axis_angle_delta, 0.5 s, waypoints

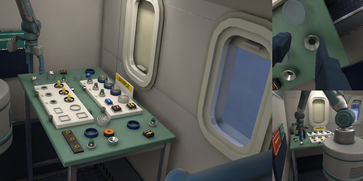R 338 313 64, -2 1 -100, -71 70 2, 50. Base. Camera -18 -1403 755, 47 78 -41, 88 -47 9

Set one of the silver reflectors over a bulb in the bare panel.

position: -0.4 1.0 -3.2; rotation: 0.75 0.22 0.63 0.7
base: 0.0 0.0 0.0
